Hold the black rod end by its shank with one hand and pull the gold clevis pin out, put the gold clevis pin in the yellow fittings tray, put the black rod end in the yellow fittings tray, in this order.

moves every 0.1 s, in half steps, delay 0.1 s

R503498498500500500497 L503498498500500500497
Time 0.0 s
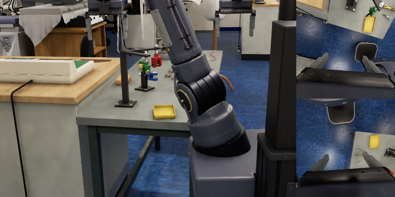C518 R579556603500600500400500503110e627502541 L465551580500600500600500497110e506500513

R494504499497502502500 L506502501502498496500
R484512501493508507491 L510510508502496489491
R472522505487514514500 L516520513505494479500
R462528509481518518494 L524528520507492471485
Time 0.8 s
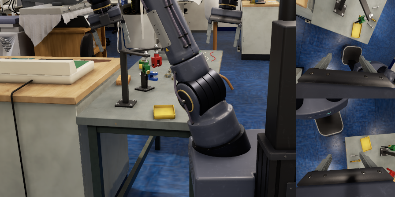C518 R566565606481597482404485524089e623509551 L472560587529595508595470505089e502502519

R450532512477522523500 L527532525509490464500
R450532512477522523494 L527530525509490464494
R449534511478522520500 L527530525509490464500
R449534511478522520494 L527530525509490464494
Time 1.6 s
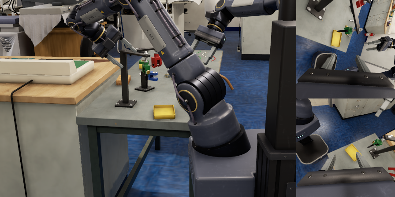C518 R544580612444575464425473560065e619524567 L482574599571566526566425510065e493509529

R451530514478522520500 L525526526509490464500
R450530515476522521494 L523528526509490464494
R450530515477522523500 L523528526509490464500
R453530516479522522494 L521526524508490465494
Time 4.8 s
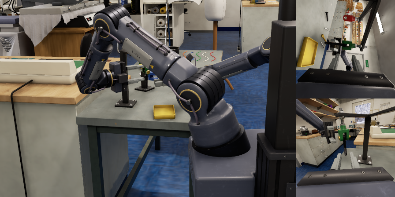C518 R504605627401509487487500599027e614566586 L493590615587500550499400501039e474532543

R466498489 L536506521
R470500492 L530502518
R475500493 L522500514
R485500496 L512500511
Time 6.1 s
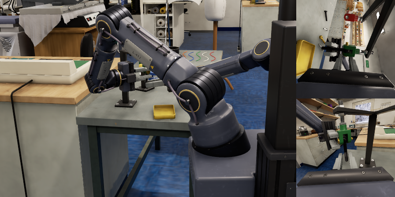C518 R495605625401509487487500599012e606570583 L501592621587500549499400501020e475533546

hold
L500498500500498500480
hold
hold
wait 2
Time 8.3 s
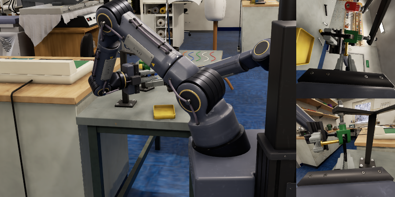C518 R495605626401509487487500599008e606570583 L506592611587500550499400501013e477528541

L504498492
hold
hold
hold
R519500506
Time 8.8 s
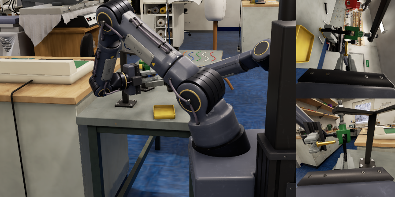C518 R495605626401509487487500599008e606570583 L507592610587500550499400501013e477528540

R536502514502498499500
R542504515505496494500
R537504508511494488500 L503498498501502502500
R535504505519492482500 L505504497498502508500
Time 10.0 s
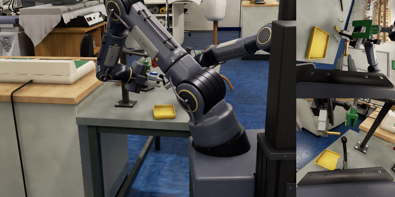C518 R516610631417552481464475590008e608556581 L511601610584538538538408509013e484520541

R535506505523490474500 L511524495489510537500
R537506504523490474500 L511524495491510536500
R537504504523488474500 L509526496491510536500
R538506505522488472500 L509524496491510536500
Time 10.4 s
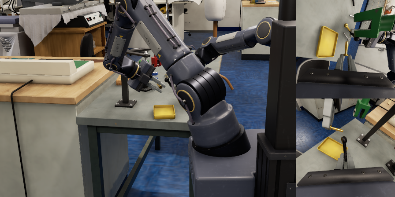C518 R523612633430570486452468582008e606550579 L512606609573562528561422512013e490515541

R536506507523488474500 L508522494491510536500
R537506508523488474500 L507522495491510536500
R539504507525488473500 L508522497492510537500
R538504505523490474500 L507522495491510536500
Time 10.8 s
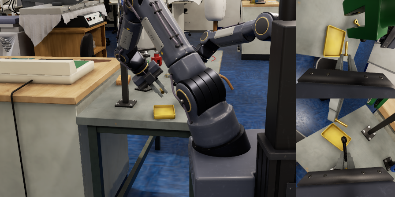C518 R531614635446584493438466571008e604544575 L514612609557580518580441512013e496512542

R536502507523490474500 L508522494491510536500
R537504508523490474500 L507522495489510537500
R537502508523488474500 L507520495489510537500
R537500508522488475500 L507518495491510536500
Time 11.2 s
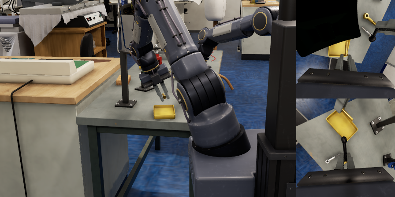C518 R538615637463593505427467560008e601539570 L515617608534594508593465509013e503510545

R535500508520490476500 L507518495491510536500
R525500505515494483500 L507518495492508535500
R517500503509496489500 L505516497493508532500
R510500500505498494500 L504512495493506525500
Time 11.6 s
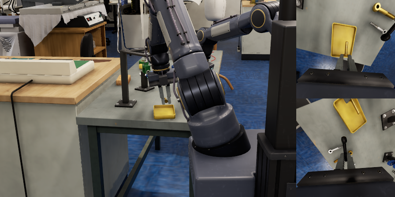C518 R544615639476596515419472551008e598535566 L516621607510600501599490504013e512508549

L502506499496504515500
L502500499498502508500
R501496497
L502498496
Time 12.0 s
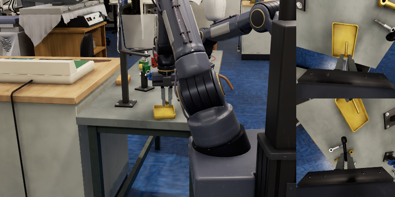C518 R545616639478596517418473550008e597534565 L516622608500600498600501501013e518509553

hold
L502502499
L502518496
L502534496499500498500
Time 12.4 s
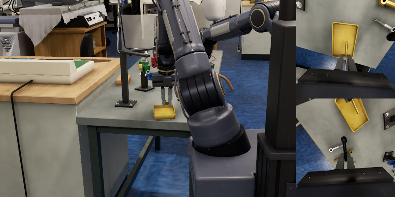C518 R545615639478596517418472550008e597534565 L516623607500600498600500501013e518509553

L502540496
L502538496
L504530495
L502518496
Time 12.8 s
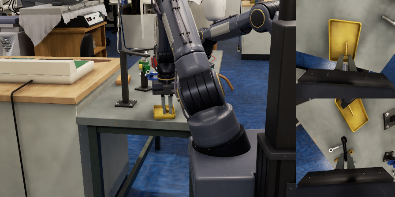C518 R545616639478596516418472550008e597534565 L516632607500600497600500501013e518512558

L501508497
hold
hold
L502498499500500500510
L502498499500500500509
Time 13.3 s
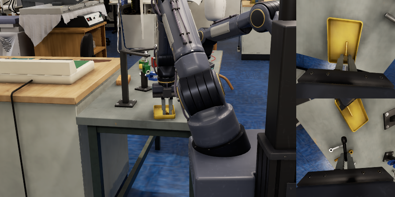C518 R545616639478596516418472550008e597534565 L516634607500600497600500501013e518513559

hold
hold
L502494499
L502480499
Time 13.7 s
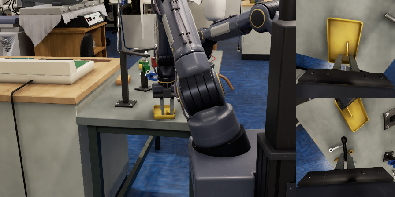C518 R545616639478596516418472550008e597534565 L516634607501600497600500501022e518513559

R499498496 L498462497500500500505
R486500490 L483446490
R469504483 L463440482500500500516
R449506475 L442448472
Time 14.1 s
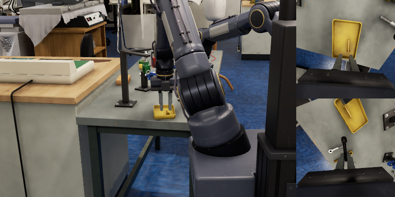C518 R542616638478596516418472550008e596535565 L514625606501600497600499501022e517510555

R434508468 L427460465500500500521
R423510463 L421466463
R423512463 L421466463500500500509
R427514465 L426466466
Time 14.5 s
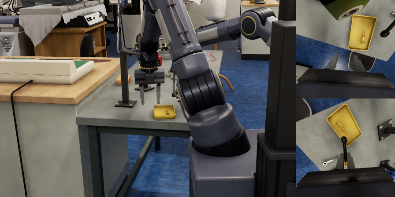C518 R528618631478596516418473550008e588539562 L498617599501600497600499501055e511506544

R441518470 L436472471499500503503
R458518478 L452478480
R473512485 L470486484
R487504492 L486492490500500500500
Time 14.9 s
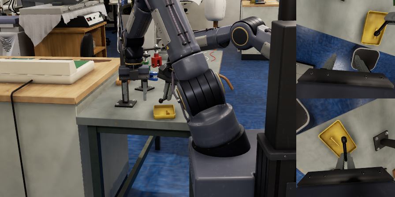C518 R516622626478596517418473550008e581546560 L485611593500600497600500501060e507504537

hold
R503498498
hold
R503500498
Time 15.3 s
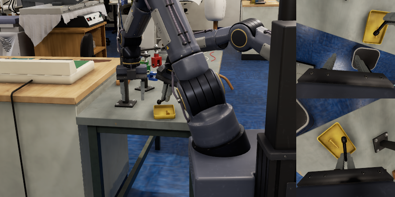C518 R515623625478596516418472550008e580548559 L484611593500600497600500501060e507504536

R502516499
R503532501
R503538501 L502498499
R504536499
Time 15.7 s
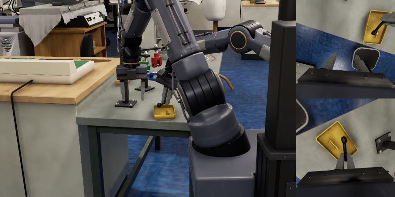C518 R515627626478596516418472550008e579549560 L484611593500600497600500501060e507504536

R503526498
R502516499
R501506497
hold
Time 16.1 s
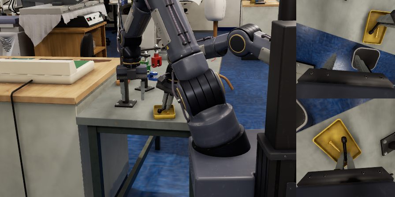C518 R515633626478596516418472550008e579552561 L484611593500600497600500501060e507504536

hold
R502500499500500500510
R502500499500500500509
hold
hold
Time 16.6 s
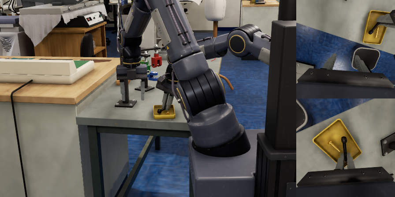C518 R515633626478596516418472550008e579553561 L484611593500600497600500501060e507504536

R503502498
hold
R503490498
R503468498
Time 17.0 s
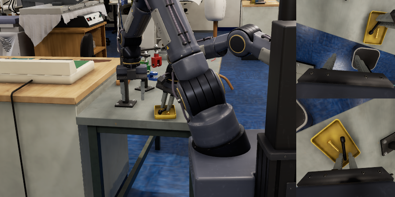C518 R515633626478596516418472550017e579553561 L484611593500600497600500501060e507504537

R508440497501500502515
R519414496
R531406496500500500535e519442485
R538408498
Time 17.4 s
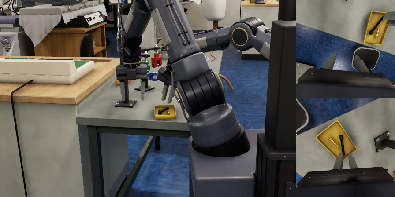C518 R517622626477596517418472550017e581545559 L484611593500600497600500501060e507504536

R535424498500500500536
R528446498
R517470496
R506486498
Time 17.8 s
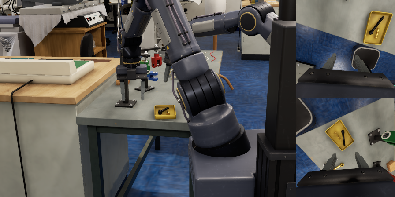C518 R523606625477596517418472550060e586534556 L484611593500600497600500501060e507504536

hold
hold
hold
R503498498
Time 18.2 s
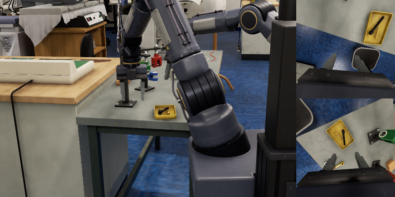C518 R524604625477596517418472550060e587534556 L484611593500600497600500501060e507504536

hold
hold
hold
hold
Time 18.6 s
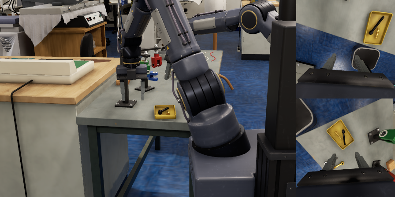C518 R524604625477596517418472550060e587533556 L484611593500600497600500501060e507504536

hold
hold
hold
hold
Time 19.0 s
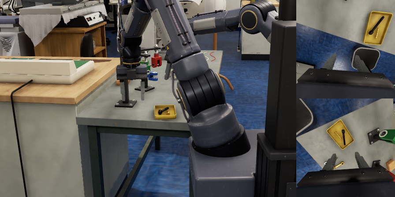C518 R524604625477596517418472550060e587533556 L484611593500600497600500501060e507504536

done
